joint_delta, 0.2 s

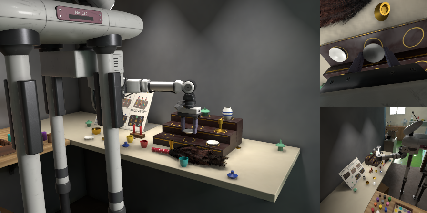R joints -44 90 90 113 90 90 110, 688 -98 97, 0 0 -100, -3 100 0, 57. Torso joints 641. Base. Camera -444 -776 485, 78 59 -20, 60 -80 -2

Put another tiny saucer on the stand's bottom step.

R500494508499508494501490 B500500500
